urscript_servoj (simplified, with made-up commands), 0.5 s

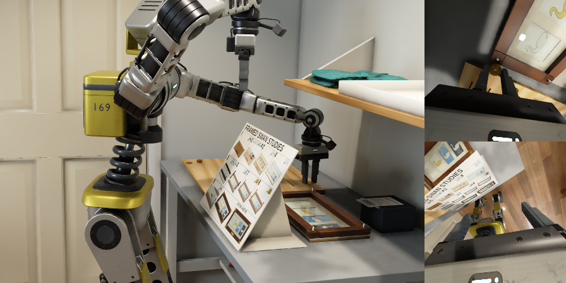R joints 147 43 -106 114 -44 97 -113, 303 -157 435, 0 0 -100, 0 -100 0, 110. L joints 66 46 -75 66 -104 81 -42, 529 348 64, 0 0 -100, -87 -49 0, 26. Torso joints 451. Base. Camera 323 -1691 600, -6 98 -20, 100 7 3
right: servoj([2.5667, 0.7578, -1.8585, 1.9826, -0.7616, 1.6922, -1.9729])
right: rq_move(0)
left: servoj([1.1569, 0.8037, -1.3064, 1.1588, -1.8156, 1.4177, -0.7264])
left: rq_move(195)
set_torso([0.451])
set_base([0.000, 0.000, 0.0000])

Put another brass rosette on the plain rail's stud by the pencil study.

right: servoj([2.5671, 0.7569, -1.8581, 1.9826, -0.7611, 1.6920, -1.9721])
left: servoj([1.1539, 0.7454, -1.3143, 1.1141, -1.8290, 1.4046, -0.7112])
left: rq_move(209)
set_base([0.000, 0.000, 0.0001])
